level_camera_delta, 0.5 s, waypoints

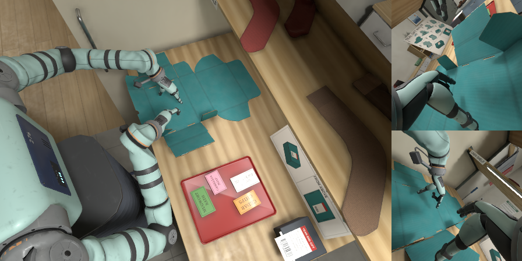R -85 759 356, 14 97 20, 56 -24 79, 81, tips 13 -11 103, 17 89 104, 3 89 106. L -90 860 523, 0 100 0, -92 0 39, 60, tips 13 10 103, 13 -88 104, 5 -36 64. Base. Camera 912, 2 92 40, 100 -2 0

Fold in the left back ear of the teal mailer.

R511509518493490504500t500500500i500500500m500501500 L519497606505478488485t500488503i500513503m500499498 B500500500
